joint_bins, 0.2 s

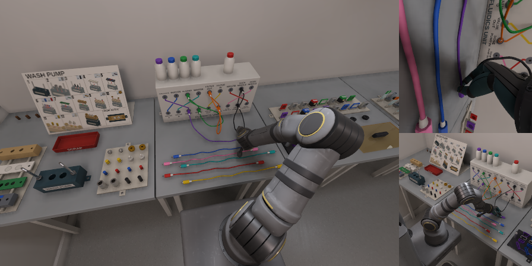R joints 58 40 41 126 26 -37 -102, 488 -185 12, 18 -67 -72, 94 32 -6, 0, tips 13 33 104, 13 48 106, 6 37 55. Torso joints 568. Base. Head -10 51. Camera 14 146 675, 62 -11 -78, -17 -98 0

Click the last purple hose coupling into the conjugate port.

128 127 128 128 129 129 128 0 128 128 128 128 128 128 128 128 128 128 128 128 128 128 128
